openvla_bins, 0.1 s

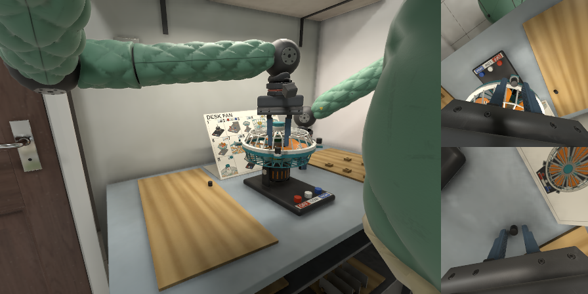R 351 78 896, 3 97 25, -10 -25 96, 31. L 157 -16 564, 4 97 26, -97 -3 25, 31. Base. Camera 1139, -3 -96 -26

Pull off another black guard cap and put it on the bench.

127 115 124 125 124 132 73 128 132 129 128 128 128 73 128 128 128
